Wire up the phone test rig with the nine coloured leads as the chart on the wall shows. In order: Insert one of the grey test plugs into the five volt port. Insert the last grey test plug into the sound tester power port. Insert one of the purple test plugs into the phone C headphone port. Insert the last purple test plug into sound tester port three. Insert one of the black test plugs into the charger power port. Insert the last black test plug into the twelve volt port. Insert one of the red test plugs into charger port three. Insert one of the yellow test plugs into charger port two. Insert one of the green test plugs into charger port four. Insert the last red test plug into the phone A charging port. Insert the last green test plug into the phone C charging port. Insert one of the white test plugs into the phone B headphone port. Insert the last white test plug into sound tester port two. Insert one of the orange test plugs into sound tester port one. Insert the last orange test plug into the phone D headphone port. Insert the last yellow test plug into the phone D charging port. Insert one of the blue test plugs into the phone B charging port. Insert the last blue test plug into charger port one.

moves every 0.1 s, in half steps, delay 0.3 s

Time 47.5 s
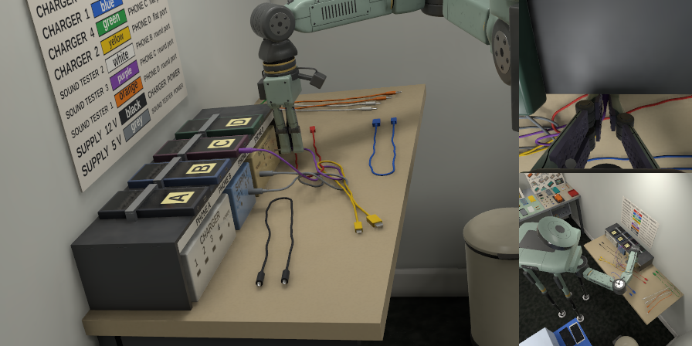C522 R495622596500600500526500597008e582564623

R483498504
R484498506
R481498505
R482500507
hold
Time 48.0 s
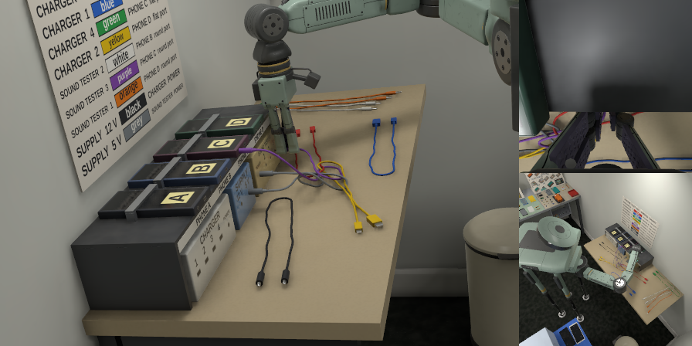C522 R493622597502600499526500597008e579564622

hold
R496498501
R500498500501502504510
R502498499501502502508
hold
hold
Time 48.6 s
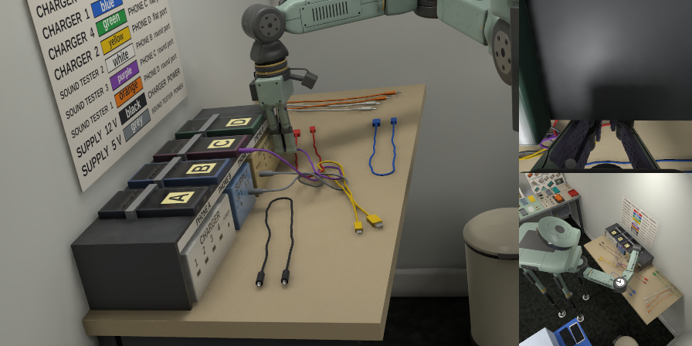C522 R492622597500600500526500597009e578564622

hold
R501494502
R503486497500498500526
R508472488500494500500
R512460477500490500500e509476498
